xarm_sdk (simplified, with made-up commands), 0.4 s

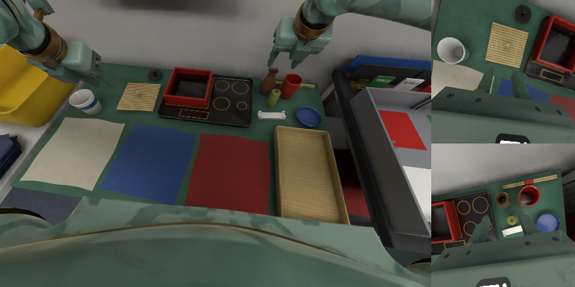R 596 -152 161, 38 1 -92, 0 -100 -1, 59. L 472 351 154, 36 1 -93, 6 -100 1, 38. Base. Head 6 64. Camera 176 6 440, 43 4 -90, 10 -100 0
right.set_servo_cartesian([596.0, -152.2, 160.7, -179.3, -22.5, -0.5])
right.set_gripper_position(458)
left.set_servo_cartesian([471.9, 350.7, 154.2, 179.2, -21.2, 3.5])
left.set_gripper_position(292)
base.move(0.0, 0.0, 0.0)
head.move(5.6, 64.2)

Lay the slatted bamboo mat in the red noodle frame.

right.set_servo_cartesian([595.9, -152.3, 160.7, -179.3, -22.5, -0.5])
left.set_servo_cartesian([477.2, 351.6, 148.4, 179.3, -21.2, 3.4])
base.move(0.1, -0.1, 0.0)
head.move(5.6, 64.1)
